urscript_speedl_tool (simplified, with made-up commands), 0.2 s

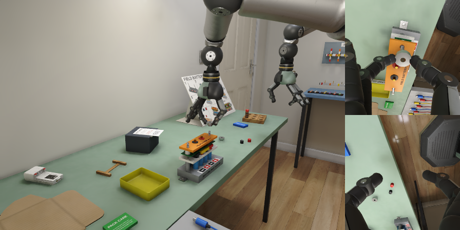R 512 251 1102, 0 100 1, 65 0 -76, 62, tips 0 -41 138, 23 102 129, 0 39 140, -23 101 131. L 137 263 853, 1 100 -1, 86 -1 -52, 21, tips 0 21 144, 23 -84 143, 0 -17 146, -23 -79 145. Base. Camera 428, 0 27 96, 100 1 0

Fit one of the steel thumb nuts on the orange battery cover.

right: speedl(in_tool([0.000, 0.000, 0.000, 0.00, 0.00, 0.00]), a=5)
right: rq_move(129)
right: set_thumb([0.000, 0.000, 0.000])
right: set_index([0.000, 0.000, 0.000])
right: set_middle([0.000, 0.000, 0.000])
right: set_ring([0.000, 0.000, 0.000])
left: speedl(in_tool([0.003, -0.002, 0.019, 0.00, 0.00, 0.00]), a=5)
left: rq_move(243)
left: set_thumb([0.000, 0.000, 0.000])
left: set_index([0.000, 0.000, 0.000])
left: set_middle([0.000, 0.000, 0.000])
left: set_ring([0.000, 0.000, 0.000])
set_base([0.000, 0.000, 0.00])
